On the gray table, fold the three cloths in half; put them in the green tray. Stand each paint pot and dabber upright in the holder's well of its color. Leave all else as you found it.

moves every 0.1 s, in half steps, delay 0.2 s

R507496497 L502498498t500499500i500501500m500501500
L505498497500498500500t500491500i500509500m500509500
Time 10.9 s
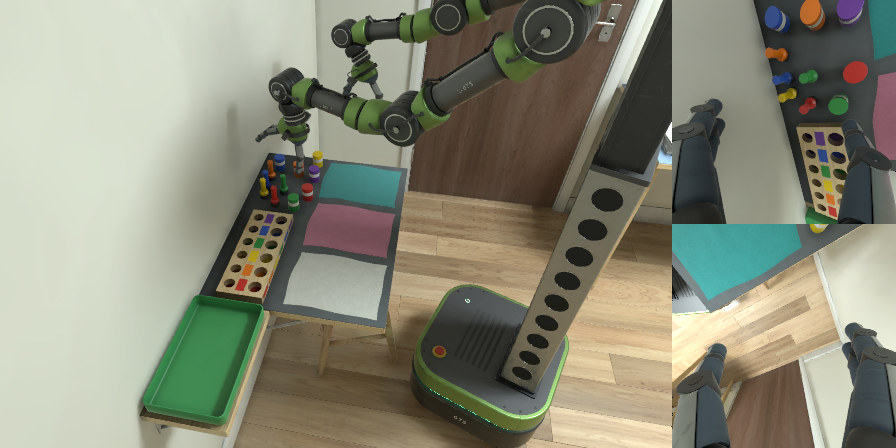C543 R524714622500600500415500553126t500425646i512574647m488574647e582628595 L460714551460588526574548453126t500575645i512426647m488426647e543653498

R506496501502504502500 L505498495500496502500t500488500i500512500m500512500
R505496503503506503500 L506498491502492502500t500489500i500511500m500511500
R505496507505508503500 L509498490501490504500t500489500i500511500m500511500
R502496509505508503500 L509498488501486504500t500489500i500511500m500511500
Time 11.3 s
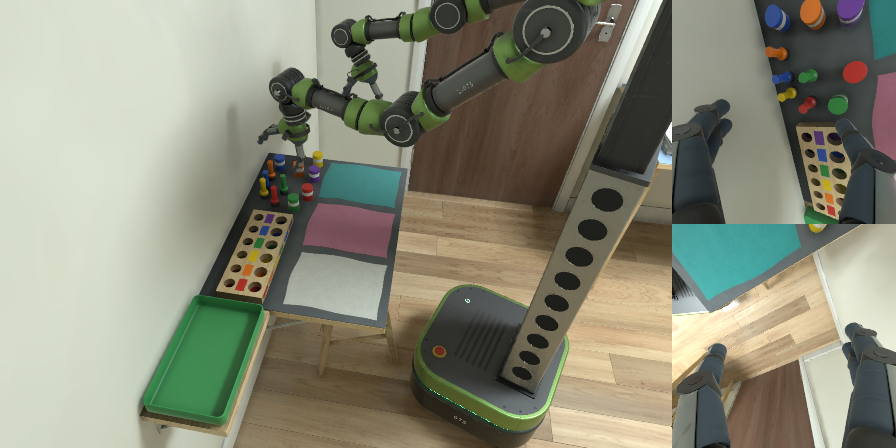C543 R523714623500600500416499555126t500425646i512574647m488574647e582629595 L460714550459588525575548454110t500564646i512437647m488437647e543653498

R502496511505510503500 L509496486501484504500t500489500i500511500m500511500
R501498513507512504500 L510496484501482504500t500499500i500500499m500500499
R501498515507514504500 L512498482501480504500t500491500i500507500m500507500
R500496516509516504500 L513498480501478506500t500497500i500504500m500504500
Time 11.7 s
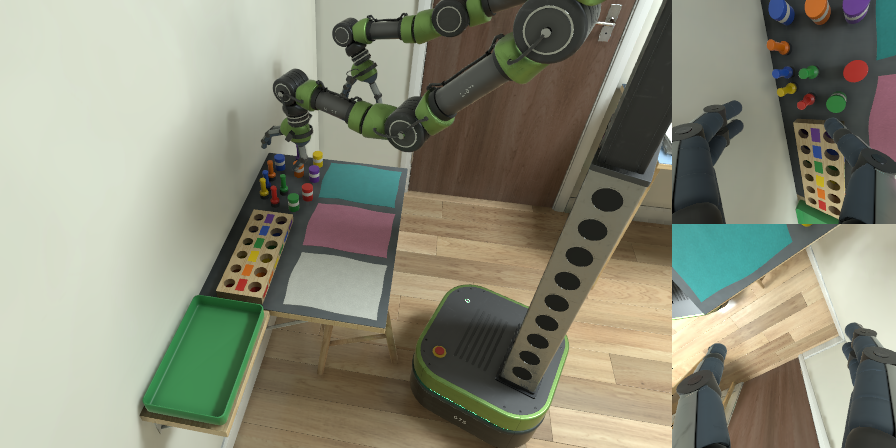C543 R523714625498600503419497558126t500425646i512574647m488574647e583629595 L461714549455587522577550460088t500553646i512448647m488448647e545655497

R500496518509518506500 L515498479501474506500
R499496520509520506500 L516498477503472507500t500494500i500506500m500506500
R501496523509522506500 L516498475503470507500t500482498i500514499m500514499
R499494524511522507500 L516498473502468509500t500494500i500505500m500505500
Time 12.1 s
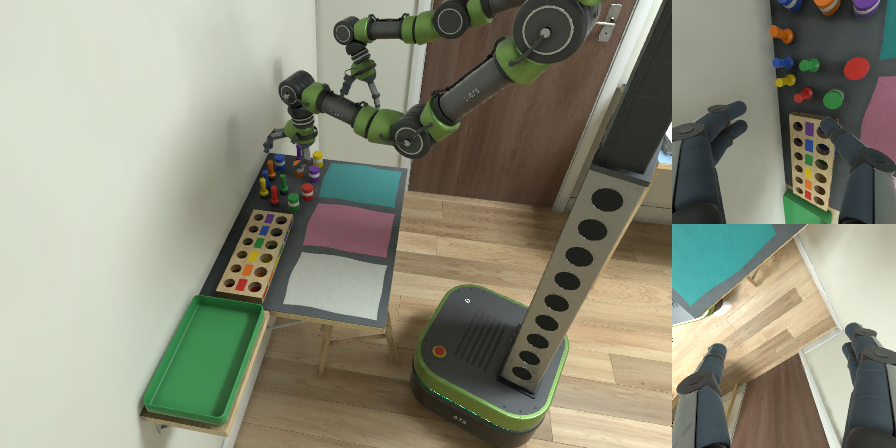C543 R522715628496600508425492565126t500425646i512574647m488574647e584631596 L462714545450585516580553471081t500550646i512451647m488451647e549659495

R501494525511524507500 L517498471502466509500t500505500i500496500m500496500
R501494525511526507500 L517498469502464509500
R502494527511528507500 L520498468505462507500i500494500m500494500
R502494529511530507500 L520496466504460509500
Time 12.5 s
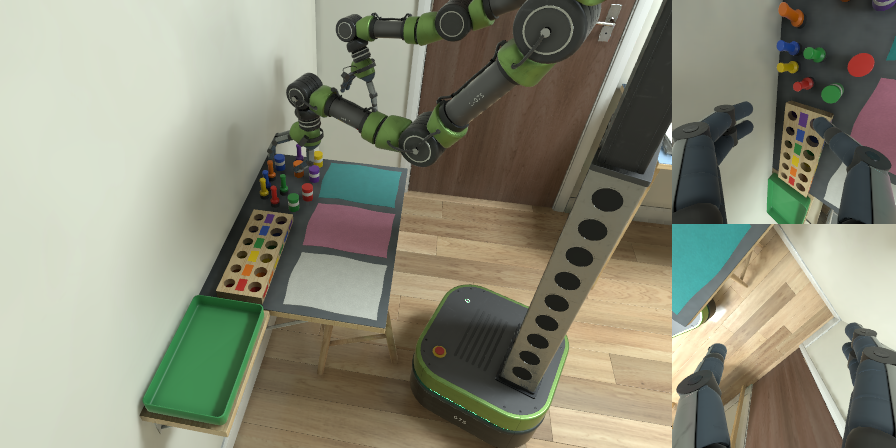C543 R521714632495599515434486574126t500425646i512574647m488574647e586633596 L465714541444582508581557486071t500544646i512456647m488456647e554662492

R502492529511532507500 L521498464504458509500
R504492530510534509500 L521498464506456510500
R505490530510534509500 L521498462506454508500
R506490528508534508500 L521498462506454508500
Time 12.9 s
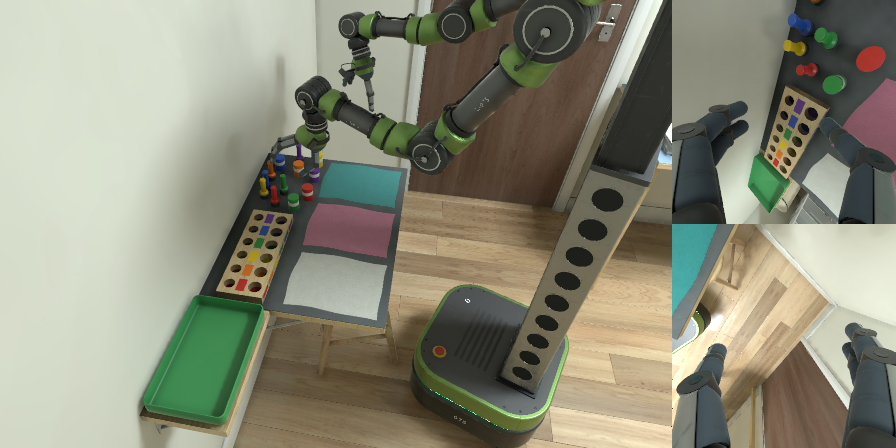C543 R521713638494598521448479583126t500425646i512574647m488574647e588635597 L467713535440580496579560506079t500549646i512453647m488453647e559666489

R506488528509534506500 L521496462506454508500
R508490527509534506500 L521498462506454508500
R510490527507536506500 L519498461506454508500
R511490525506536508500 L519498461506454508500
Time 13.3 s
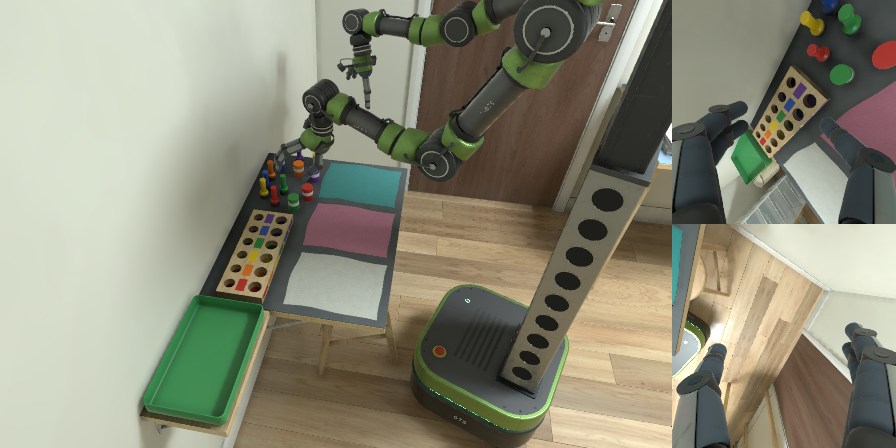C543 R521712643495596527466473590126t500425646i512574647m488574647e590638598 L470713529439577483572563528079t500549646i512452647m488452647e564669486

R511488523505536507500 L519498461508454508500
R512488521505534507500 L521496462508454508500
R514488522505534507500 L521498462509454506500
R514488520503536507500 L519496461509456506500
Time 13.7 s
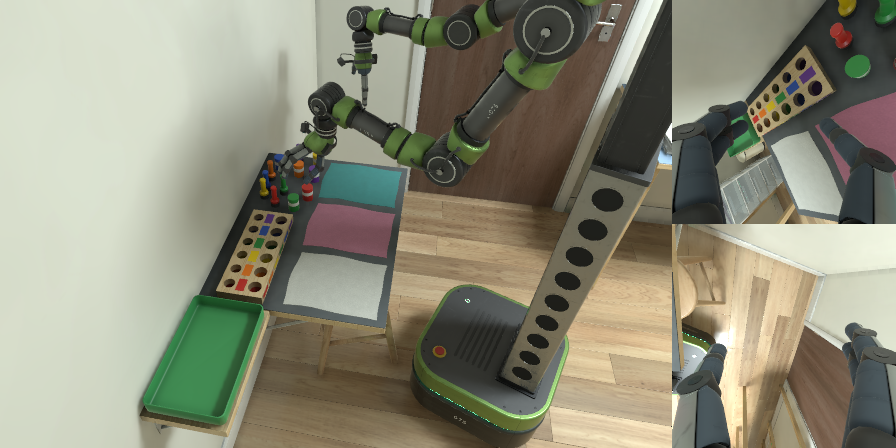C543 R522711647498595531486469594126t500425646i512574647m488574647e593640599 L473713522442576471559564548079t500549646i512452647m488452647e567671483

R514486518503536507500 L519498461509456506500
R515486516501536506500 L519498461511456507500
R515488514501536506500 L519498461511454507500
R515486514499536506500 L520496459511454507500
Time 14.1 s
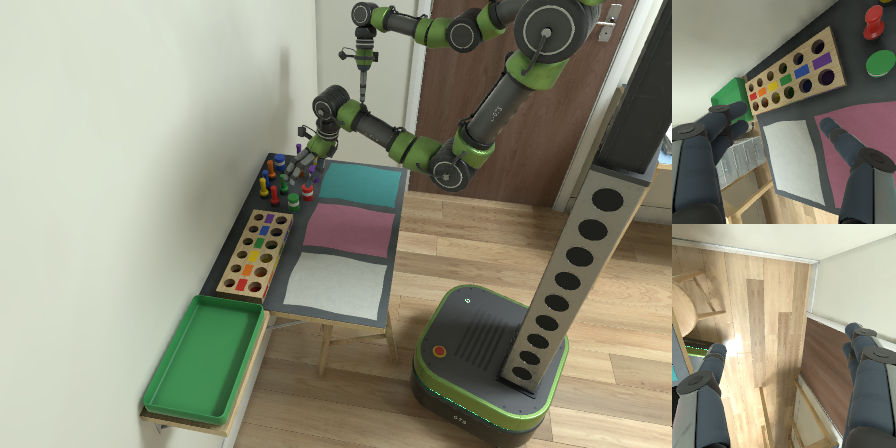C543 R524709651501594533506467594126t500425646i512574647m488574647e596643599 L476713516448576461543563565079t500549646i512452647m488452647e570672481

R518486512499536506500 L520496459511454505500
R519486508497536505500 L517496461513456505500
R519488508497536505500 L520498459513456505500
R517486506497536505500 L520496459513456505500
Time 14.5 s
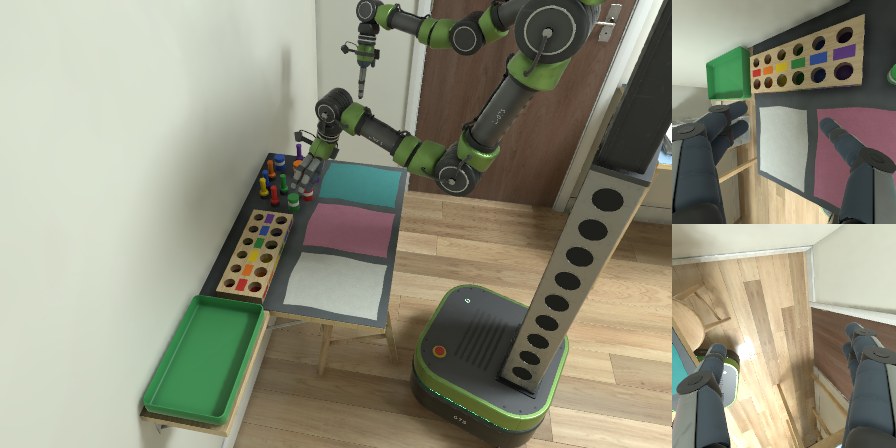C543 R527707653505595531529468590126t500425646i512574647m488574647e599646600 L480712509458577453519559579079t500549646i512452647m488452647e574673478

R517486506497536505500 L520496459513456505500
R519486504494534507500 L518496459513456505500
R518486502494534507500 L518498459513456505500
R518484500492534506500 L517496461515456506500
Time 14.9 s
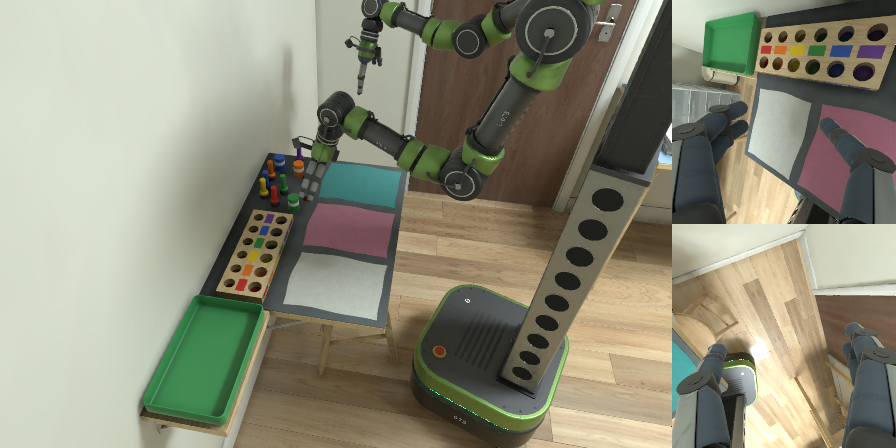C543 R530705654508595528546471584126t500425646i512574647m488574647e601647600 L483712503467580450500553585079t500549646i512452647m488452647e576674476

R518484500492536506500 L520496459515456506500
R519484498490536506500 L520496459517456506500
R519484496490534506500 L518496459517456506500
R518484494488534506500 L518498457518456504500
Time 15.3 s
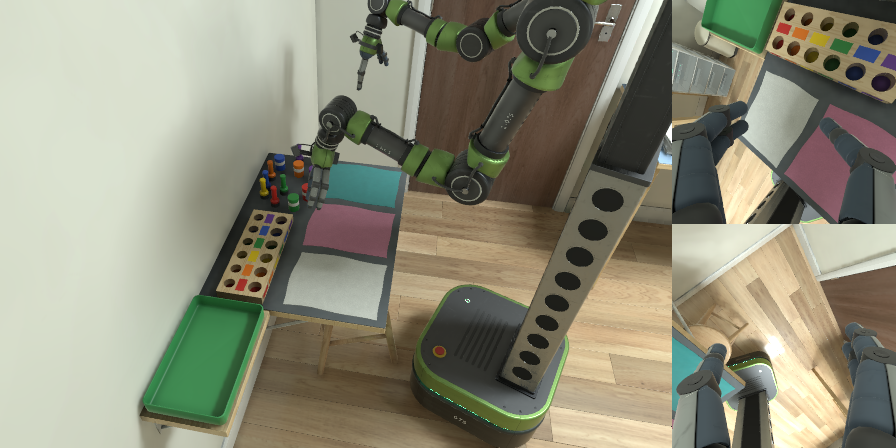C543 R533703654510597522564477573126t500425646i512574647m488574647e605651600 L486712496479584450474544586079t500549646i512452647m488452647e579675472

R518484494488534506500 L518498457518458504500
R518482492488534506500 L520496457518458504500
R518480492487534505500 L520496457517458506500
R517480489487532505500 L520496459519458506500
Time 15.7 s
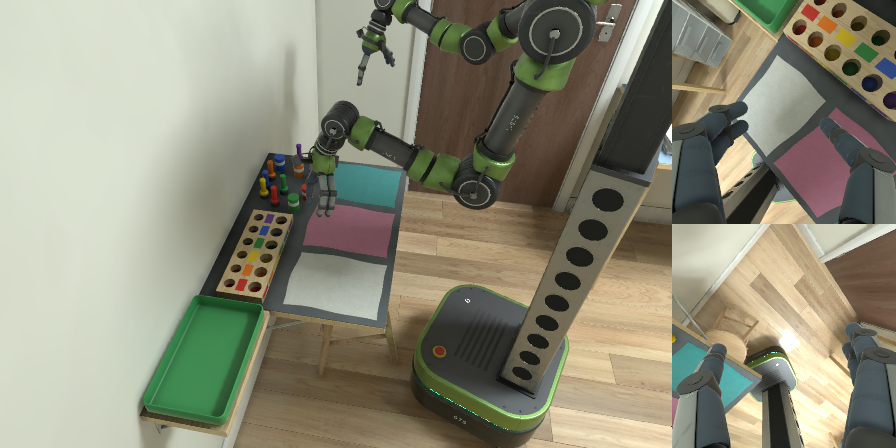C543 R535700653510599513578484560126t500425646i512574647m488574647e608653600 L489712489488589455453535581079t500549646i512452647m488452647e583676470

R517482488487532505500 L520496457519458504500
R517480488485532505500 L520496457519458504500
R517478488485532505500 L520496457519458504500
R516478485483532504500 L518498457519460504500
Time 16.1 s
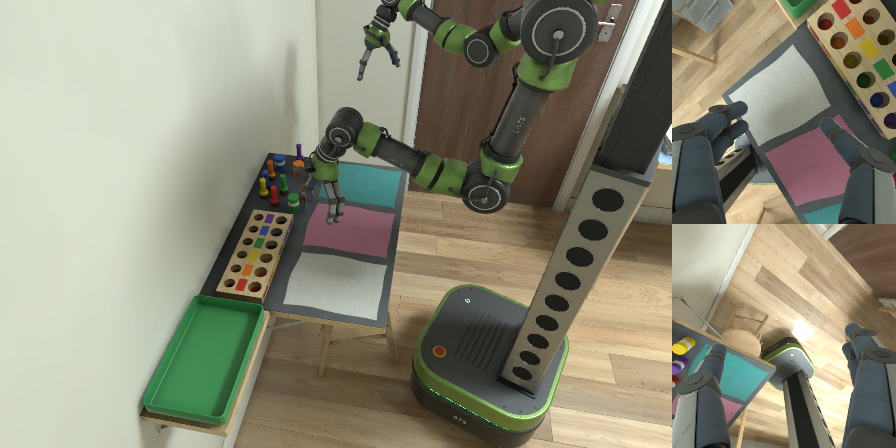C543 R537698652509599505587489548126t500425646i512574647m488574647e610654599 L492711483495592462436526572079t500549646i512452647m488452647e586677468

R516480483485530505500 L518498459519460504500
R516478483484528507500 L517496461519464504500
R514478485484526507500 L519498463519466504500
R514480485485524505500 L516496465519468506500
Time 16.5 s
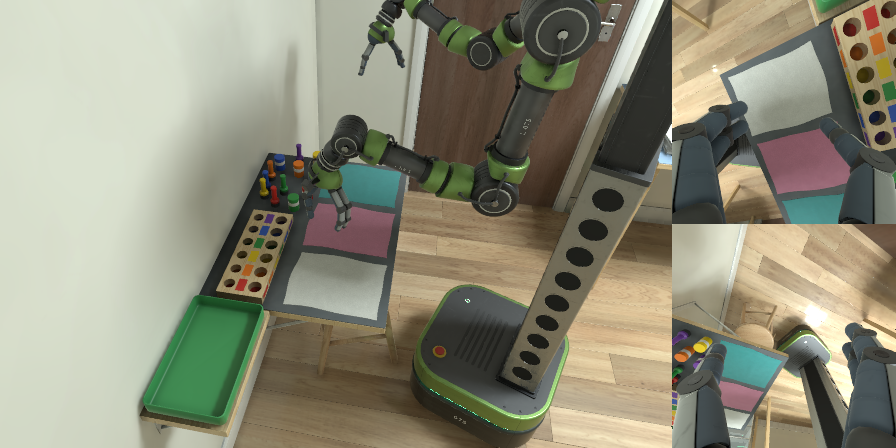C543 R540694649506600493595496530126t500425646i512574647m488574647e614657599 L495711476501596474419516556079t500549646i512452647m488452647e591677465

R512480484485522505500 L516498467517470506500
R512480484485522503500 L515498469516472504500
R511480486487520503500 L515498471516474504500
R509482486487518503500 L514498473514476503500
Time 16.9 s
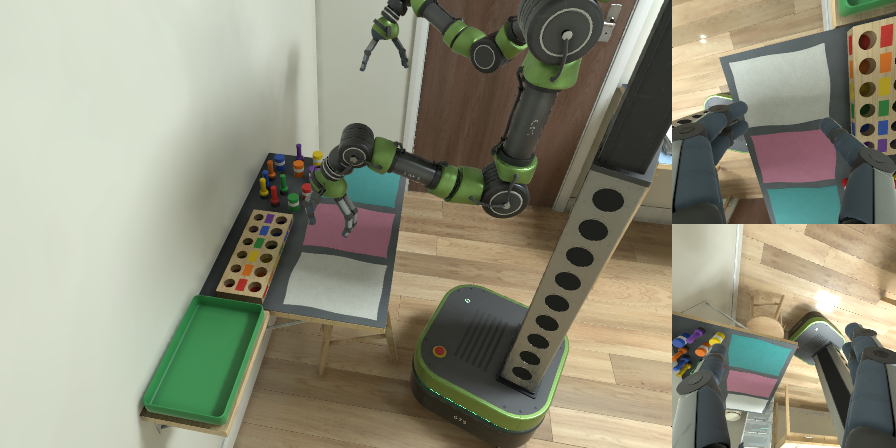C543 R542691646502599484598501518126t500425646i512574647m488574647e616659598 L497711471502599484410508542079t500549646i512452647m488452647e595677465

R509484488487516503500 L512498474514478503500
R509484488489514504500 L511498478512480503500
R509484490489512502500 L511498480512482503500
R507486489491512502500 L510498482509484504500
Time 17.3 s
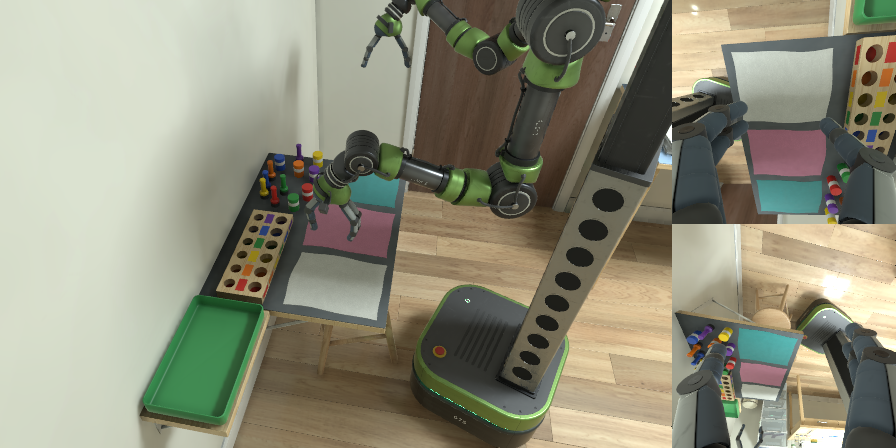C543 R543688645498598478600504509126t500425646i512574647m488574647e618659598 L499711467502600491405504532079t500549646i512452647m488452647e598677464

R507488489491510502500 L508498483509486504500
R506490491493508503500 L507498485507488504500
R506492493494506501500 L507500487506490501500
R505494495496506501500 L506500491504492501500
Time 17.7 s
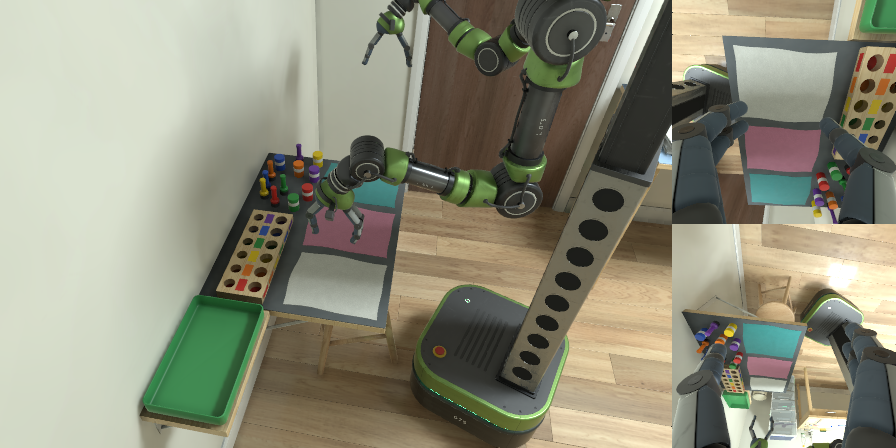C543 R544686643495596473600505501126t500425646i512574647m488574647e619660597 L500711464500600498403501522079t500549646i512452647m488452647e601677465

hold
L503500497502498500500
hold
hold
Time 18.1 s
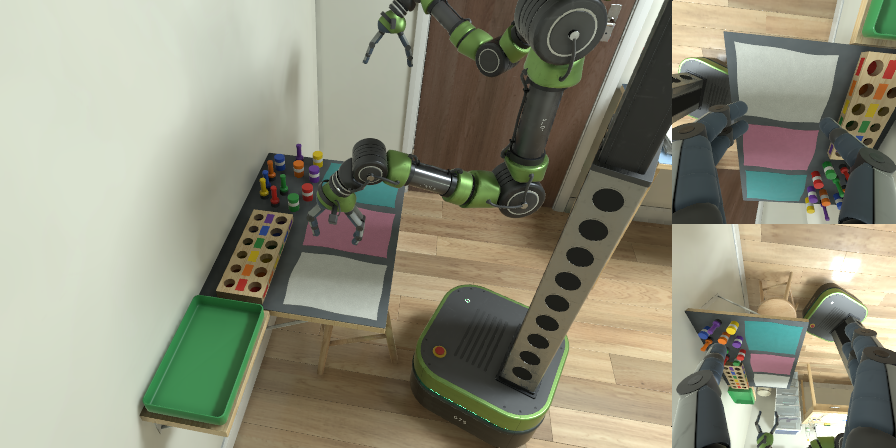C543 R544686642494596471600506499126t500425646i512574647m488574647e620661597 L501711463500600500402500519079t500549646i512452647m488452647e602677465

hold
hold
hold
R503496497 L502498498
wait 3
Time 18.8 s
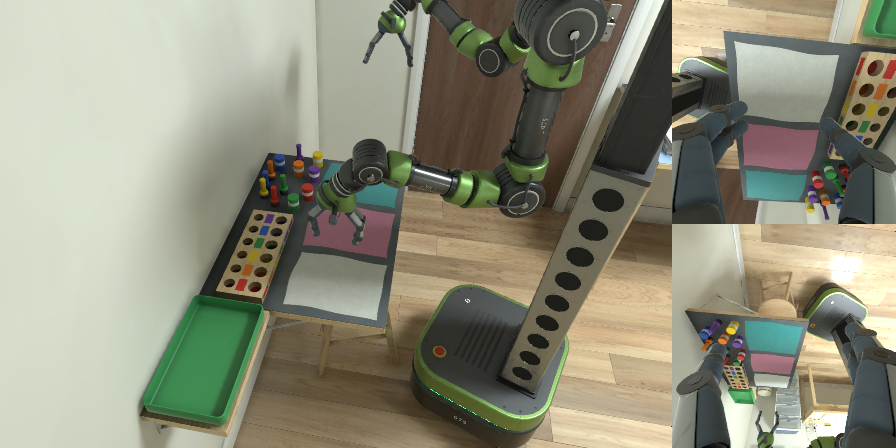C543 R544685642494596471600506499126t500425646i512574647m488574647e620661597 L501711463500600500402500519079t500549646i512452647m488452647e602677465

L502498498
R502504498 L502502498
R502516498e498514502 L502514498e498516500
R502532498e498532502 L502534498e498534500
R502550498e498548502 L500552498e498550500
R502564500e500556500 L500566498e500556500
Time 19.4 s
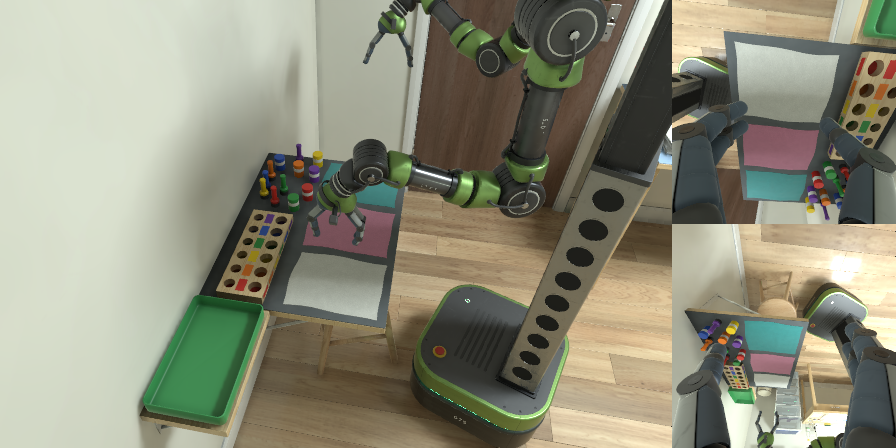C543 R544686642494596471600506499126t500425646i512574647m488574647e620661597 L501711463500600500402500519079t500549646i512452647m488452647e602677465

R502562500e500556500 L500562498e498556500
R502560498e500556500 L502560498e500556500
R502554498e498554502 L502554498e498556500
R502554498e498554502 L502554498e498556500
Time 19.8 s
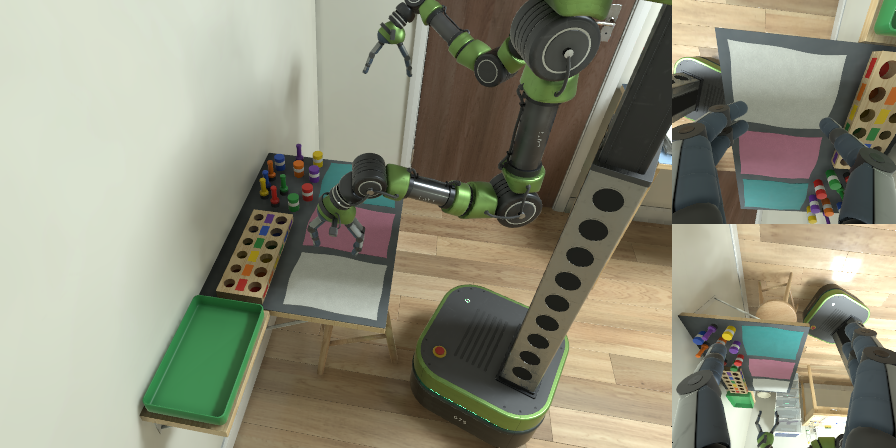C543 R544697642494596471600506499126t500425646i512574647m488574647e620672597 L501722463500600500402500519079t500549646i512452647m488452647e602688465

R500552498e498554502 L502554498e498556500
R500550498e497552503 L500550500e496556499
R500540498e495550505 L500542500e494556499
R502524500e495536505 Le494540499
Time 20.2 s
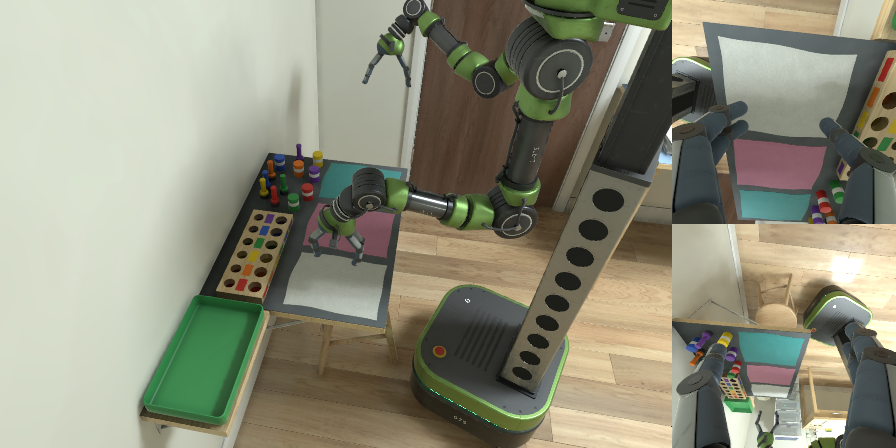C543 R544705642494596471600506499126t500425646i512574647m488574647e620679597 L501730463500600500402500519079t500549646i512452647m488452647e602695465

hold
L502502498
hold
hold
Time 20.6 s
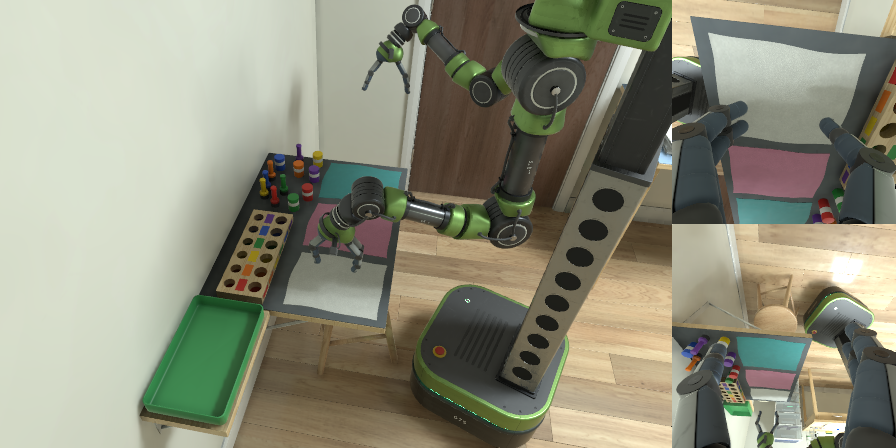C543 R544710642494596471600506499126t500425646i512574647m488574647e620686597 L501735463500600500402500519079t500549646i512452647m488452647e602702465

hold
hold
L502512500
L502524502
L503544505500502500500
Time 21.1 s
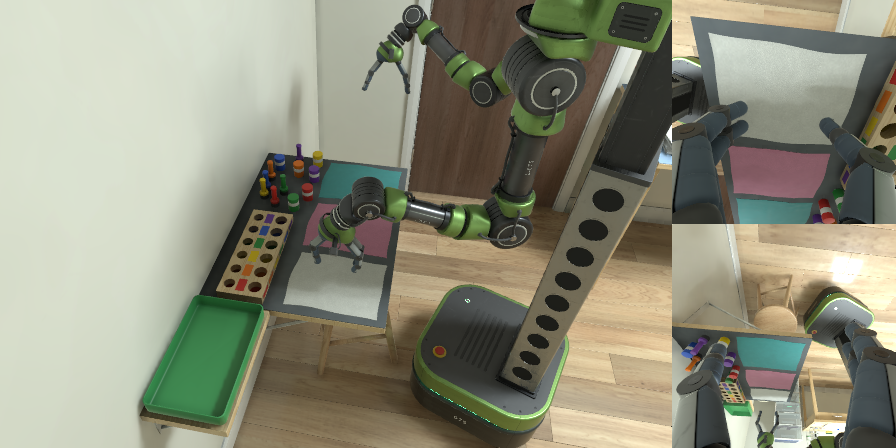C543 R544710642494596471600506499126t500425646i512574647m488574647e620686597 L501736463500600500402500519079t500549646i512452647m488452647e602702465

L502558509
L502568509
L500570508
L500564508
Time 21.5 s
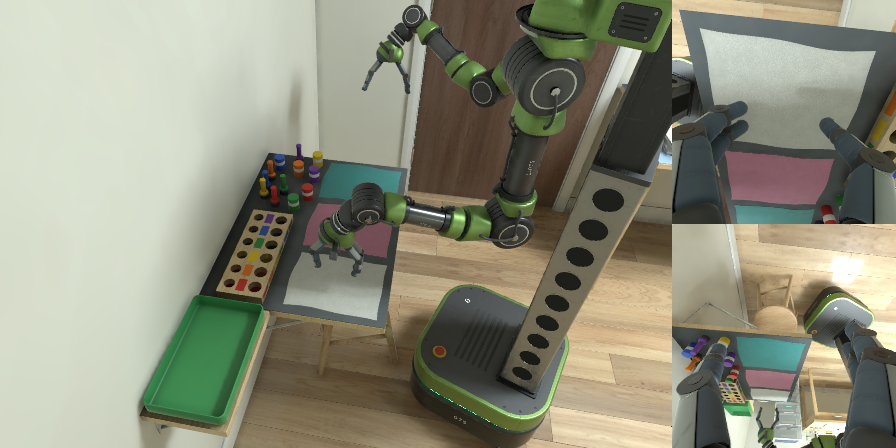C543 R544710642494596471600506499126t500425646i512574647m488574647e620686597 L501743464500600500402500520079t500549646i512452647m488452647e604702465

L502556509500502500500
L503544507
L503532505
L502518500
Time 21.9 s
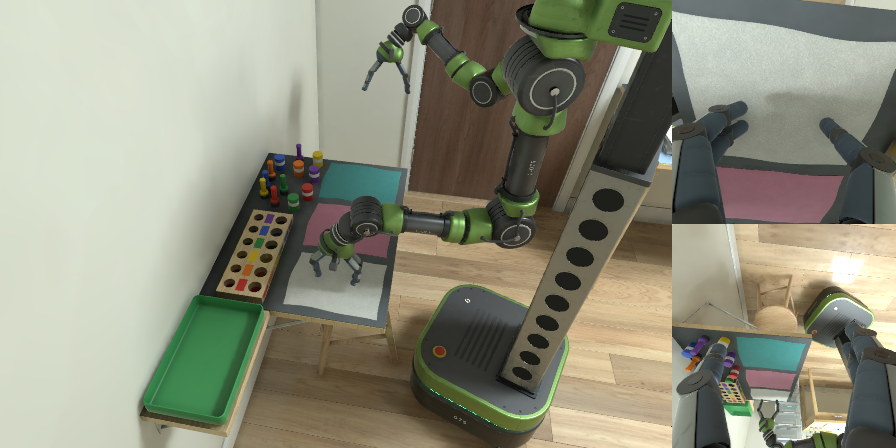C543 R544710642494596471600506499126t500425646i512574647m488574647e620686597 L501752466500600500402500520079t500549646i512452647m488452647e604702465

hold
hold
hold
L500504500
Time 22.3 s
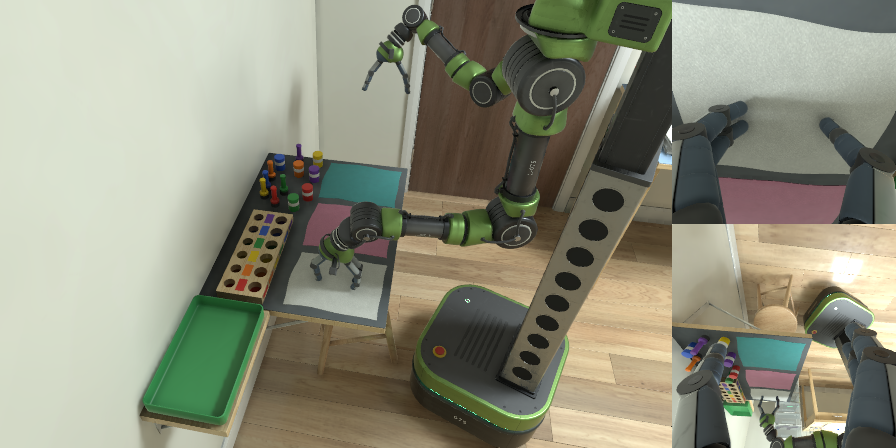C543 R544710642494596471600506499126t500425646i512574647m488574647e620686597 L501756466500600500402500521079t500549646i512452647m488452647e605702465

L500508500
L500508500
L500506500
L500506500
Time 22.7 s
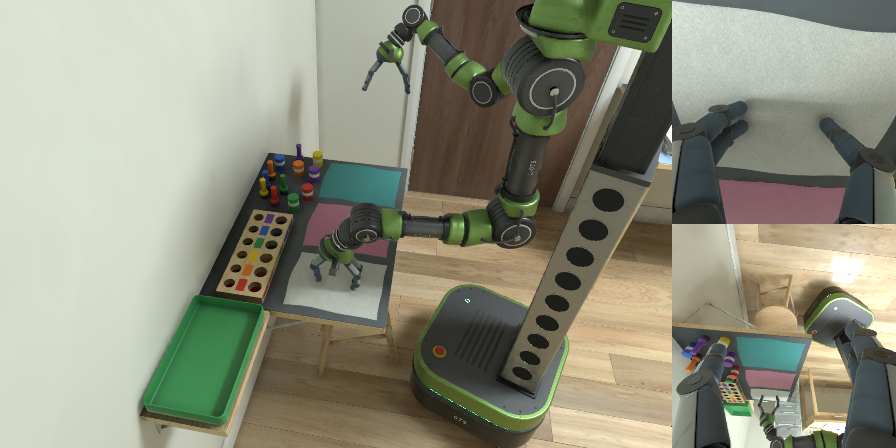C543 R544710642494596471600506499126t500425646i512574647m488574647e620686597 L501757466500600500402500521080t500549646i512452647m488452647e605702465

hold
hold
Lt500497499i500505500m500505500
Lt500489500i500512500m500512500
Lt500488500
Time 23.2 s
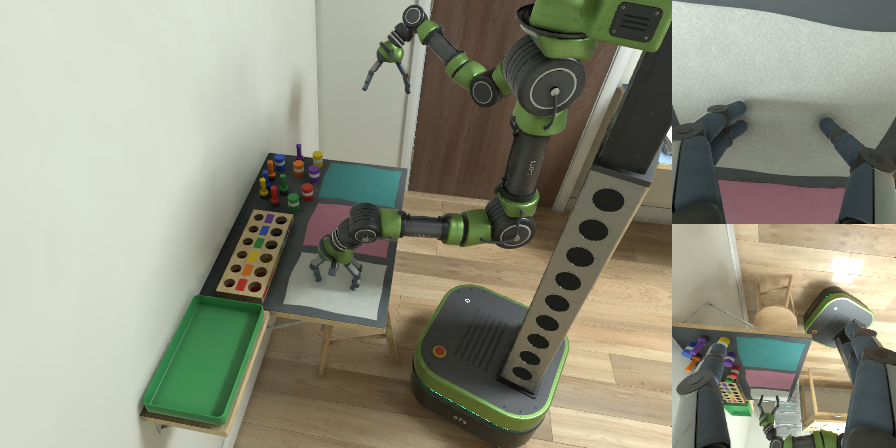C543 R544710642494596471600506499126t500425646i512574647m488574647e620686597 L501757466501600500402501521080t500549646i512451646m488451646e604702465

Lt500488500i500513500m500513500
Lt500488500i500512500m500512500
Lt500499500i500501500m500501500
L500506498t500488498i500511499m500511499
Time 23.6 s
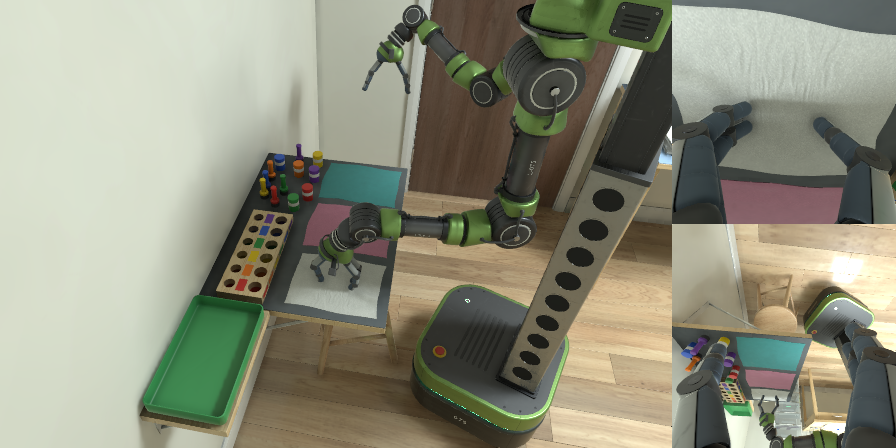C543 R544710642494596471600506499126t500425646i512574647m488574647e620686597 L501757466501600500402501521066t500541646i512458646m488458646e604702465

Lt500476494i500520497m500520497
Lt500468489i500528494m500528494
Lt500473490i500528494m500527494
Lt500485495i500519496m500518496
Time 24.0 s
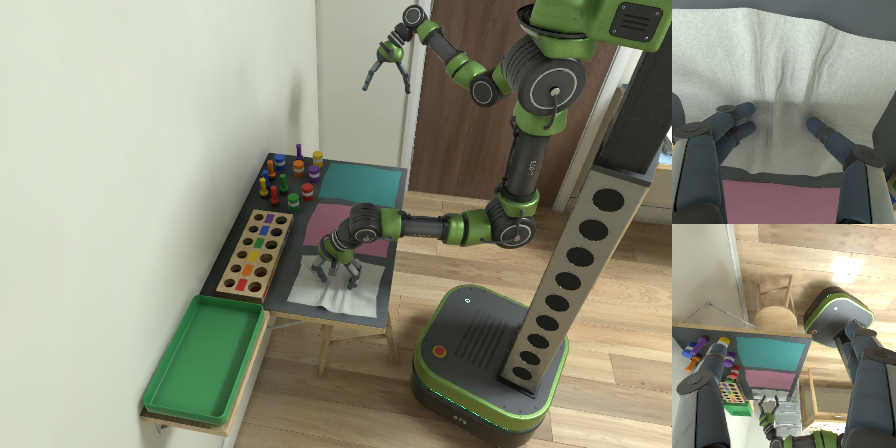C543 R544710642494596471600506499126t500425646i512574647m488574647e620686597 L501757466501600500402501521048t500529644i512463646m488464646e604702465

Lt500498502i500507500m500507500
Lt500505506i500500503m500500503
Lt500507506i500497503m500497503
Lt500507505i500496503m500497503
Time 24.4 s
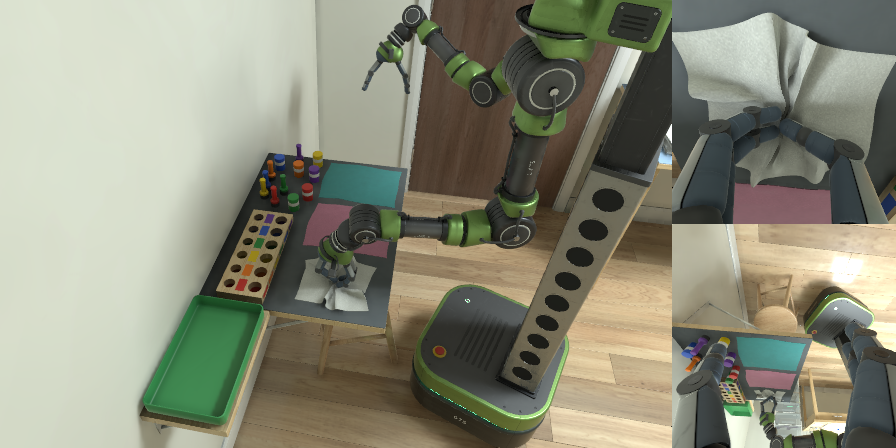C543 R544710642494596471600506499126t500425646i512574647m488574647e620686597 L501758466500600500402500521000t500505637i512489642m488489642e604702465

hold
Li500497502m500497502
Lt500504502
Li500497502
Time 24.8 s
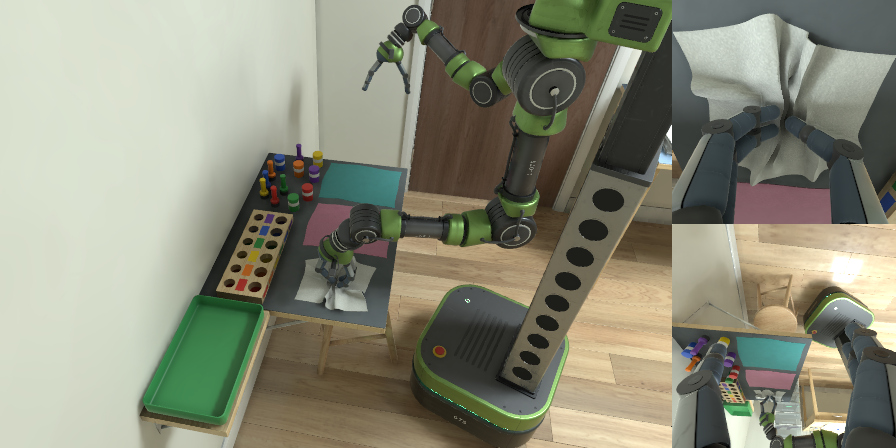C543 R544710642494596471600506499126t500425646i512574647m488574647e620686597 L501758466500600500402500521006t500510642i512487644m488487644e604702465

Lm500497502
Lt500504502
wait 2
Lt500504502i500497501m500496501
Lt500514503i500488502m500487502
Lt500530503i500473502m500472502
Lt500537502i500467502m500467502
Lt500536500i500466500m500466500
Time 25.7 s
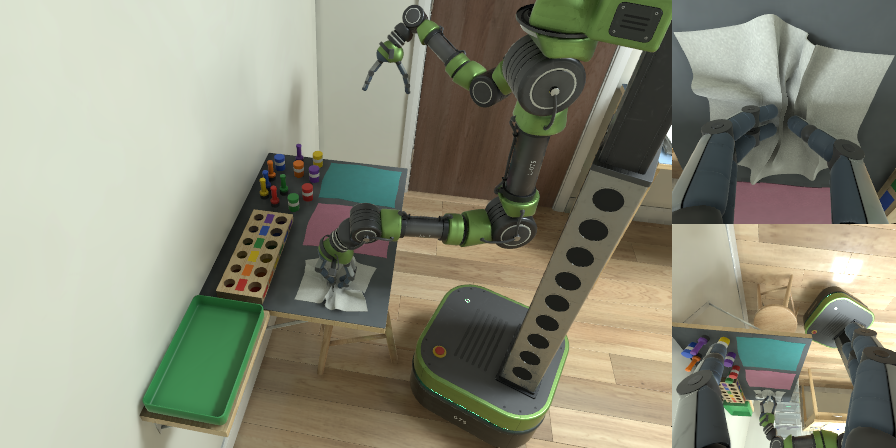C543 R544710642494596471600506499126t500425646i512574647m488574647e620686597 L500757466500600500402500521023t500520645i512480646m488480646e604702465

Lt500530497i500471498m500471498
Lt500514498i500475497m500475497
Lt500507499i500479497m500479497
Lt500505500i500485498m500486498
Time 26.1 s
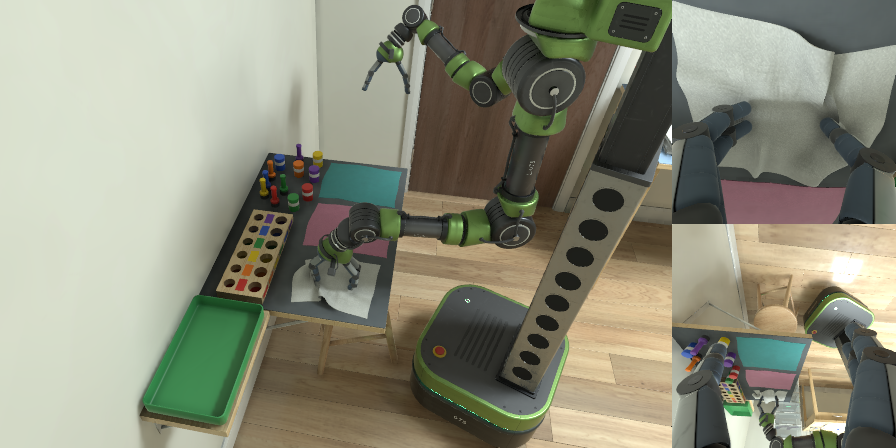C543 R544710642494596471600506499126t500425646i512574647m488574647e620686597 L500757466501600500402501521086t500552645i512450646m488448646e604702465

Li500499500m500502501
R500500498 Lt500494500i500510502m500510502
Lt500483500i500520503m500520503
Lt500499500i500509501m500509501
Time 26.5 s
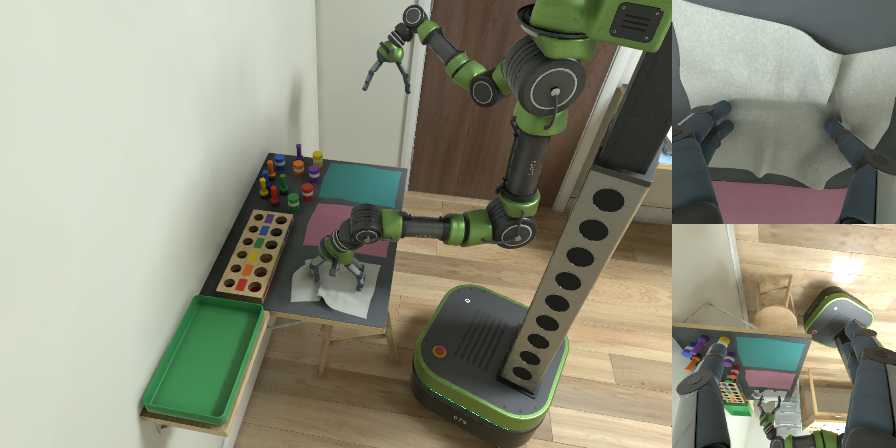C543 R544710642494596471600506499126t500425646i512574647m488574647e620686597 L501758466500600500402500521096t500553645i512440645m488440645e605702465

Lt500490500i500511501m500511501
Lt500483498i500517500m500517500
Lt500484499i500514501m500515501
Lt500490499i500512500m500512500
